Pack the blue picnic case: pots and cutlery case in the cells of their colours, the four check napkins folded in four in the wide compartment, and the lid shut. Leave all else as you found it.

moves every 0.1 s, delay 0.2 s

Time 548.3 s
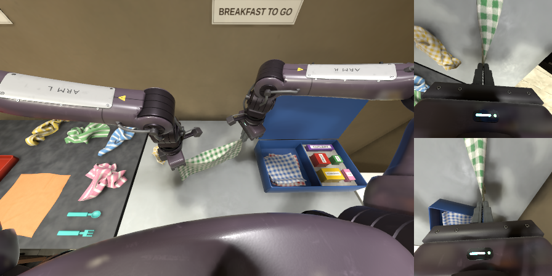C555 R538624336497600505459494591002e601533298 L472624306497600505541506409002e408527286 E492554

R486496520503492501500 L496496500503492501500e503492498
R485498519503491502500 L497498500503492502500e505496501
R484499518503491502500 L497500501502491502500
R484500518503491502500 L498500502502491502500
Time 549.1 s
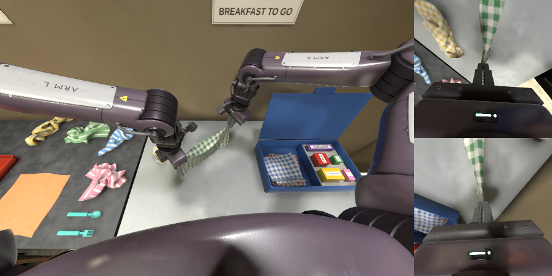C555 R525622355490599511437485576002e590532305 L469622308490599511563515424002e412521285 E492554

R483501518503492502500 L498501502503491502500
R483500519503491503500 L498501502503491502500
R484500517503492503500 L498501501503492502500
R490500509502495501500
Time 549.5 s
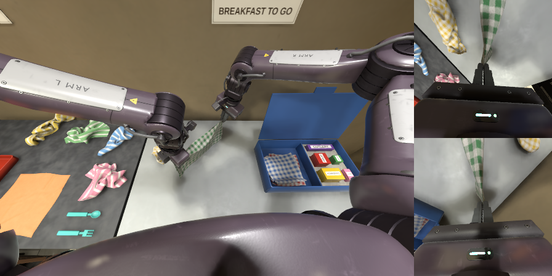C555 R517623363484598513428479566002e584533309 L468623309484598514573521435002e416519287 E492554

L500500498500499501500
L500499498
hold
R500499499
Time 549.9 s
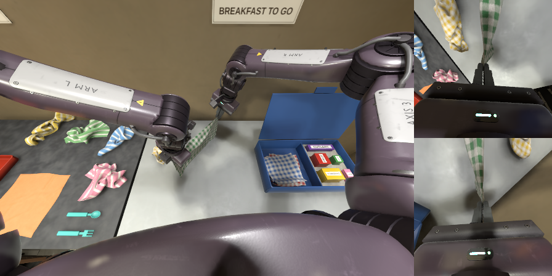C555 R513623368481597514423477559002e580534310 L468623309481597515577524441002e419519288 E492554

hold
L499500499
hold
hold
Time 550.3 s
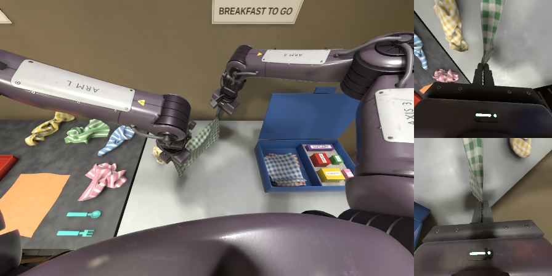C555 R513623368481597514423476559002e580534310 L468623309481597514577524441002e419519288 E492554

hold
hold
hold
hold
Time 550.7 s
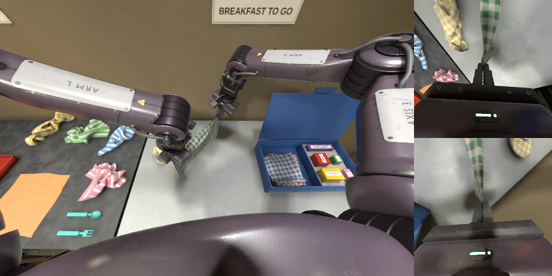C555 R513623368481597514423476560002e580534310 L468623309481597514577524441002e419519288 E492554

hold
hold
hold
hold
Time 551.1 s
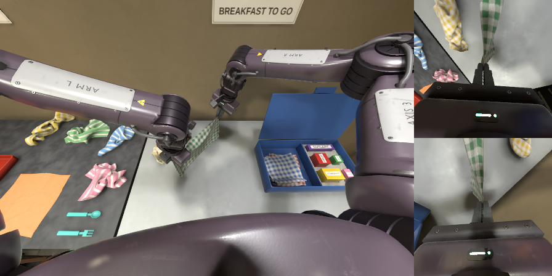C555 R513623368481597514423476560002e580534310 L468623309481597514577524440002e419519288 E492554

hold
hold
hold
hold
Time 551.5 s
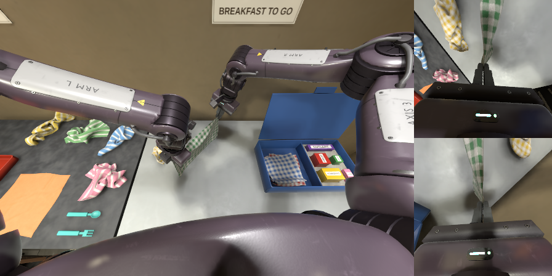C555 R513623368481597514423476560002e580534310 L468623309481597514577524440002e419519288 E492554

hold
hold
hold
hold
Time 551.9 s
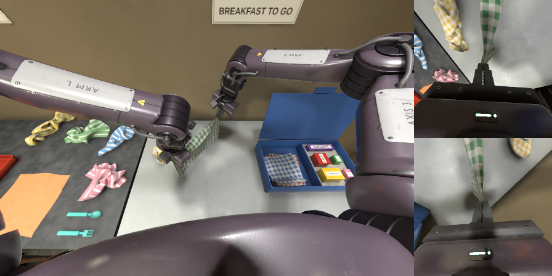C555 R513623368481597514423476560002e580534310 L468623309481597514577524440002e419519288 E492554

hold
hold
hold
R500504498501500501500 L501505498501499500500e505499502
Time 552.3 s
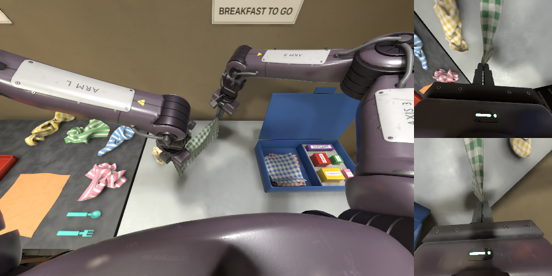C555 R513623368481597514423476560002e580534310 L468623309481597514577524440002e419519288 E492554

R501510497501500502500 L502510497502499501500e509503505
R503512497501500503500 L503512496502500502500
R504512497 L504512496
R505512495 L506512495
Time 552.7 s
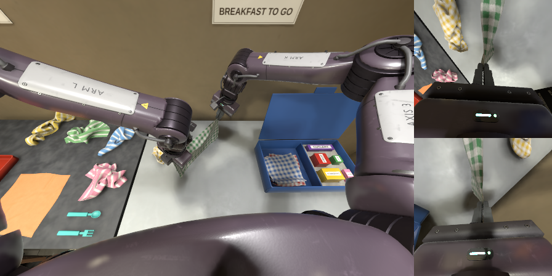C555 R513626368480597515424475559002e582535310 L468626309480597516577525441002e421520289 E492554

R507512492 L507512493500500499500
R509511491500500499500 L508512492
R510512491 L509512491499500499500
R509513491499500499500 L510512491499500498500
